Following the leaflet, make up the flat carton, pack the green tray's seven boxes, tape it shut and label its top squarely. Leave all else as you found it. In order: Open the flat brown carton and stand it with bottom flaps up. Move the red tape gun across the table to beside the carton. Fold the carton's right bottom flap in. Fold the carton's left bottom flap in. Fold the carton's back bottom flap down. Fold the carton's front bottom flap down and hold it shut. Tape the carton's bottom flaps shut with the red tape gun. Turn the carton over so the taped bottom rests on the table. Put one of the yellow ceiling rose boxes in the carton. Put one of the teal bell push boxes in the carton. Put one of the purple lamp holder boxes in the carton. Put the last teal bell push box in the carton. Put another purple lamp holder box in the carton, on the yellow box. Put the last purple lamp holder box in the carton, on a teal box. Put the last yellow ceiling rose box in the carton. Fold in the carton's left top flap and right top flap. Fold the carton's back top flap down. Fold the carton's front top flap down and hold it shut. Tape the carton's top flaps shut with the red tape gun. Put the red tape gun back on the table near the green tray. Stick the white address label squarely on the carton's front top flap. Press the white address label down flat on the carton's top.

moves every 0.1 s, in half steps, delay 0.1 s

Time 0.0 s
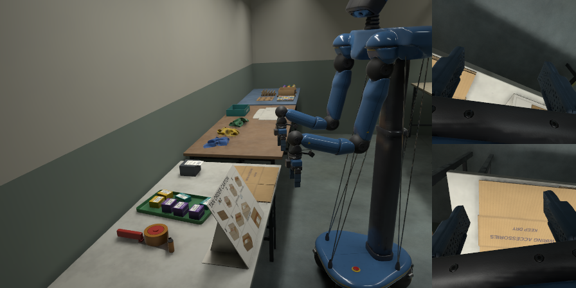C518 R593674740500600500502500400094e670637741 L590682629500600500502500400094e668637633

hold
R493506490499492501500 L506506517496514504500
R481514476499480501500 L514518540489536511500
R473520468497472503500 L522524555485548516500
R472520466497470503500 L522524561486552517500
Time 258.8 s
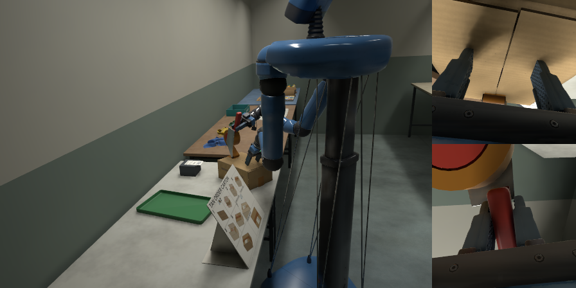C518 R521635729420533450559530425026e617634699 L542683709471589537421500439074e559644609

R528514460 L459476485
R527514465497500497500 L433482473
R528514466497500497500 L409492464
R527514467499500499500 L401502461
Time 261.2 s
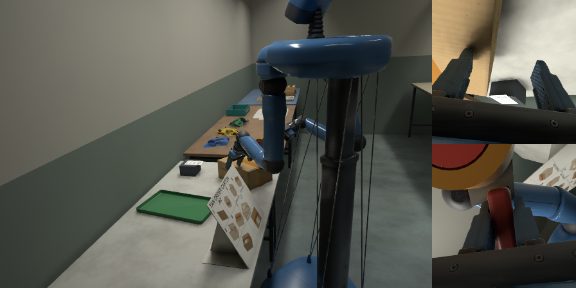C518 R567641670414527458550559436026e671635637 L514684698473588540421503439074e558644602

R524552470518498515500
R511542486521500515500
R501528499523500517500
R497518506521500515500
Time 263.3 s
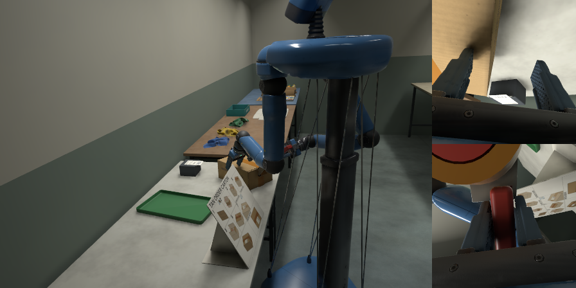C518 R572659665409519463535583457029e678629631 L514684698473588540421503439074e558644602

R490506513
R482492524500502500500
R473478535491502494500
R466470543487502490500
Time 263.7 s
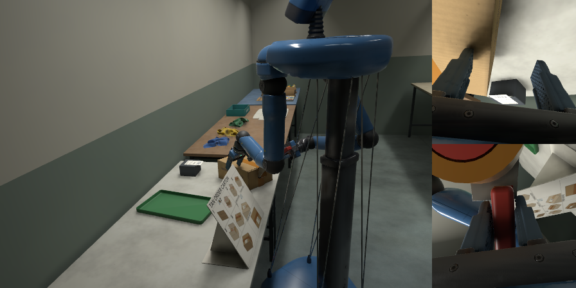C518 R570659667410520462537581454029e675631633 L514684698473588540421503439074e558644602

R466470543486502489500
R478478528486502489500
R489488511489502492500
R499492499487502490500
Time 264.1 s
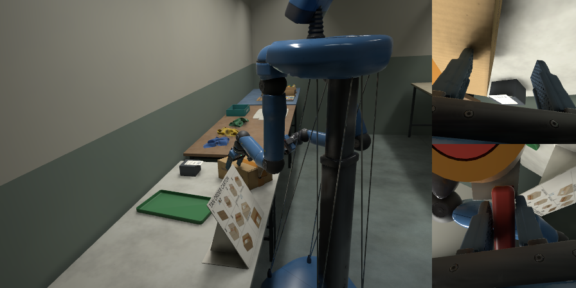C518 R566655672412525460545569444030e671635637 L514684698473588539421503439074e558644602

R506492494486500489500
R510488490490500493500
R510484487496500496500
R506488491499500499500
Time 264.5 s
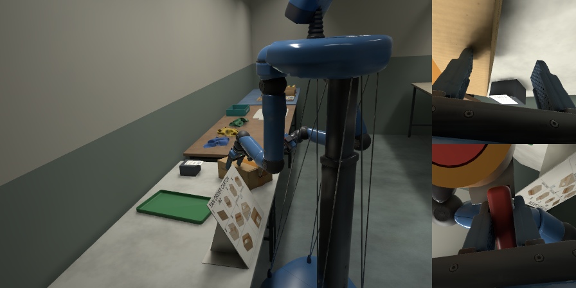C518 R568652670414527458550560438026e673634636 L514684698473588539420503439074e558644602

hold
hold
R497500506
R499496504 L496520499
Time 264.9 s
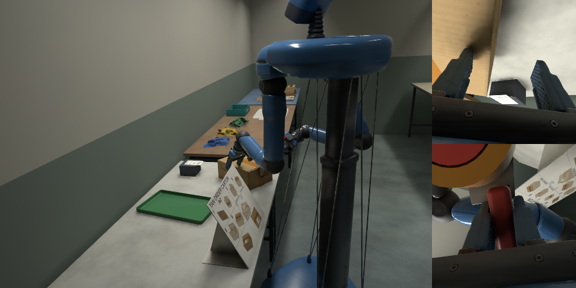C518 R569651668414528458550560437026e673633635 L514684698473588539420503439074e558644602

R501476499 L486478492
R501450496499498501500 L476434485
R490416504494492500500 L479414496501500504500
R476392519490488499500 L489424506509502503500
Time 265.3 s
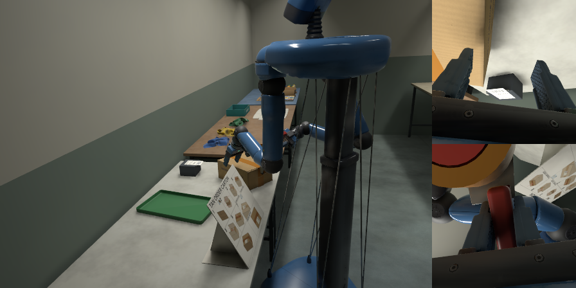C518 R568641669415527455552557437026e672634637 L510673696472588538421501439074e557644604

R466384537494488500500 L493434516511502503500
R461386548500488500500 L496440521511500503500
R461386554504488501500 L497444523511500503500
R465384553509488503500 L497444523511502503500
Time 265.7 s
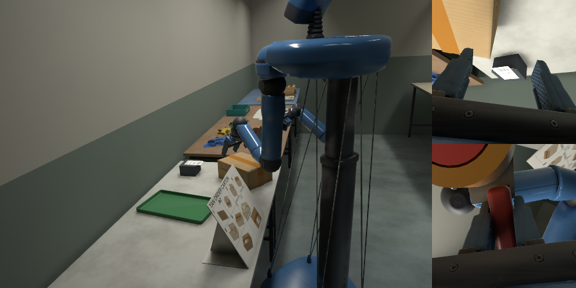C518 R560616678420528446559555441026e651643659 L509659700471584546420505440074e556644607

R469380545510490501500 L497444520511502503500
R475376537508492500500 L499442518513502504500
R480372528506494497500 L500442517513502504500
R485370521506498497500 L500444517513502501500
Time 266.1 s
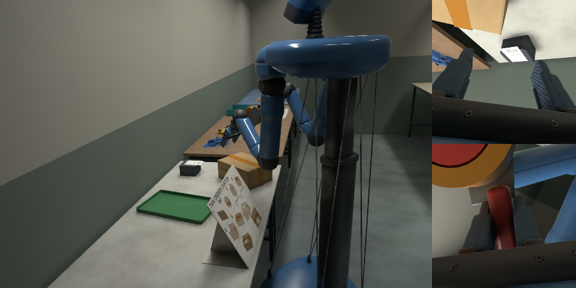C518 R555590687425533443565556448026e625639690 L508646704470579554419508442074e554643611

R486368511503500500500 L500444520513502501500
R489366503500504503500 L499444518511502503500
R491364494499506504500 L500442517511502503500
R496364487497508509500 L500444517513502501500
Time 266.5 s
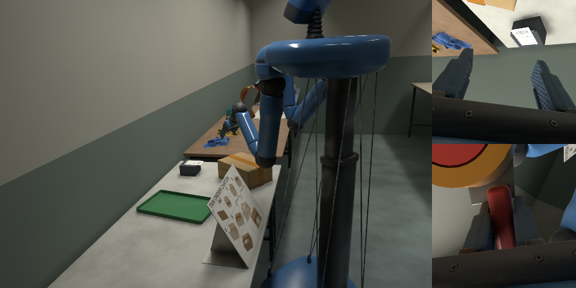C518 R552561688424534445564555446026e603620713 L508634709469573561418512444074e551642617

R497368486497512511500 L500444517514502503500
R501372487499516513500 L500446514511502503500
R510382487503516511500 L500450514510502501500
R517396486503516508500 L500456511509502503500
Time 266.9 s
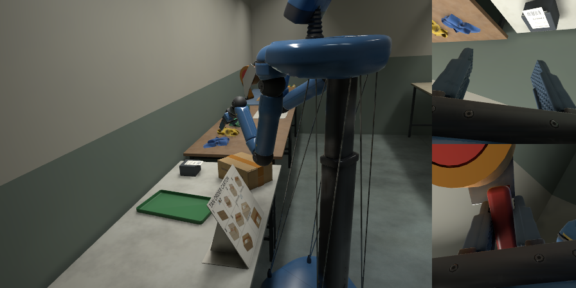C518 R553533685417529453554559440026e589594727 L508622712470567568417516447074e549641622

R513438490503512506500 L501474507506500503500
R504478496
hold
hold
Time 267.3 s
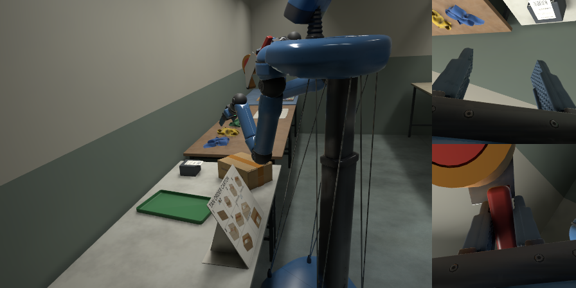C518 R554525684414528458550560437026e586584730 L508619713469565569417516447074e548640624

hold
B497502506
B493505515
B488508526
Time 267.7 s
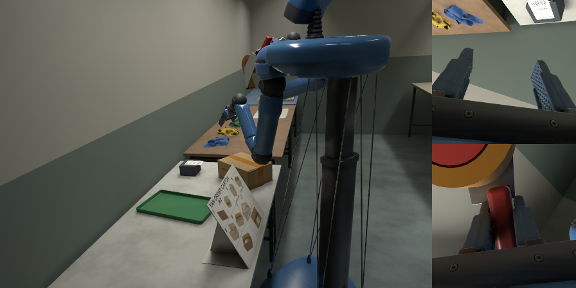C518 R553526683415527456551560438026e584584727 L506619710467565568418516445074e548640621

B484511537
B479514547
B475516555
B471518561
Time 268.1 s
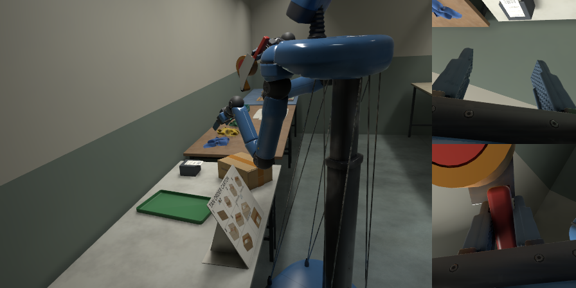C518 R545526663421528445559560446026e570584712 L495619684458565563426516435074e549640602

B468520568
B466521573
B465521576
R504498496 B464521578
